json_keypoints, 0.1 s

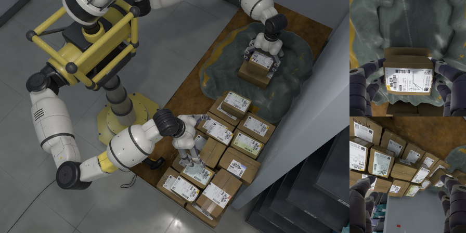R 778 -46 342, 26 33 -91, -55 82 14, 202, tips 29 -117 235, 29 117 235, -29 117 235, -29 -117 235. L 713 668 147, -1 1 -100, 98 18 -1, 133, tips 29 82 235, 29 -77 235, -29 -77 235, -29 82 235. Camera 1047 -453 1753, -29 28 -92, 76 65 -4
{"right": {"points": [746.6, -86.4, 451.0, 838.8, -137.7, 326.2, 717.0, 44.8, 358.3], "thumb": [29.5, -116.9, 234.6], "index": [29.5, 116.5, 234.6], "middle": [-29.5, 116.5, 234.6], "ring": [-29.5, -116.5, 234.7]}, "left": {"points": [713.4, 667.5, 267.4, 787.9, 681.5, 146.9, 637.2, 654.7, 147.9], "thumb": [29.5, 82.1, 235.0], "index": [29.5, -76.6, 235.0], "middle": [-29.5, -76.7, 235.0], "ring": [-29.5, 81.6, 234.7]}}

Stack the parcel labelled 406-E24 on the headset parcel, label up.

{"right": {"points": [746.1, -86.7, 451.4, 838.3, -137.9, 326.7, 716.5, 44.5, 358.7], "thumb": [29.9, -116.4, 234.5], "index": [29.5, 116.3, 234.7], "middle": [-29.5, 116.3, 234.7], "ring": [-29.5, -116.3, 234.7]}, "left": {"points": [712.8, 667.7, 259.4, 780.7, 680.4, 139.3, 644.3, 655.9, 139.5], "thumb": [29.5, 69.1, 235.2], "index": [29.5, -52.2, 233.8], "middle": [-29.5, -50.2, 233.4], "ring": [-29.5, 52.9, 234.5]}}
